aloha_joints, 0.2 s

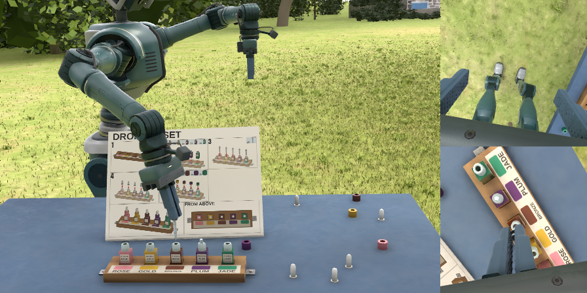R joints 55 95 -83 60 -66 53 -21, 301 -748 145, 25 -9 -96, -35 -94 0, 5. L joints 108 23 -94 91 -73 93 -112, 461 62 351, 0 0 -100, 0 -100 0, 110. Torso joints 474. Base. Camera 520 -1946 612, -9 96 -25, 100 8 -4
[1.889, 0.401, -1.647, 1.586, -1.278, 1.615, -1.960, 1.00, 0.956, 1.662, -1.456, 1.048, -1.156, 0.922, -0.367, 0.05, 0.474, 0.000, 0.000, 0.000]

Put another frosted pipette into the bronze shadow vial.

[1.889, 0.400, -1.647, 1.586, -1.278, 1.615, -1.960, 1.00, 0.950, 1.656, -1.464, 1.045, -1.149, 0.910, -0.369, 0.00, 0.474, 0.000, 0.000, 0.000]
